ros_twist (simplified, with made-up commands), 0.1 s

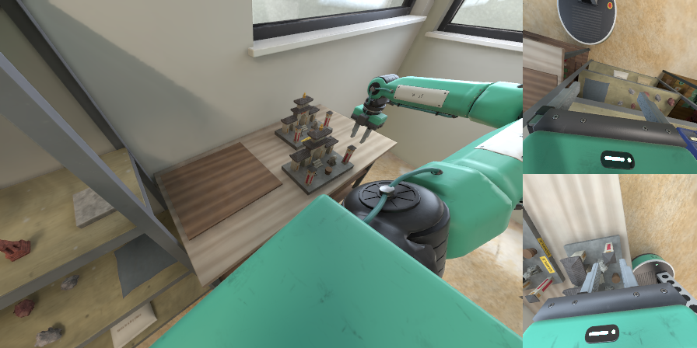R 302 -769 1026, 0 0 -100, -99 14 0, 37. L 315 279 1222, 0 0 -100, 0 100 0, 110. Base. Head -41 48. Camera 111 -53 1478, 50 -44 -75, -66 -75 0

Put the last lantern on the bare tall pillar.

right_twist: {linear: {x: -0.032, y: -0.090, z: 0.014}, angular: {x: 0.00, y: 0.00, z: 0.00}}
right_gripper: {position: 0.037}
left_twist: {linear: {x: 0.000, y: 0.000, z: 0.000}, angular: {x: 0.00, y: 0.00, z: 0.00}}
left_gripper: {position: 0.110}
cmd_vel: {linear: {x: 0.000, y: 0.000}, angular: {z: 0.00}}
head: {pan: 0.00, tilt: 0.00}
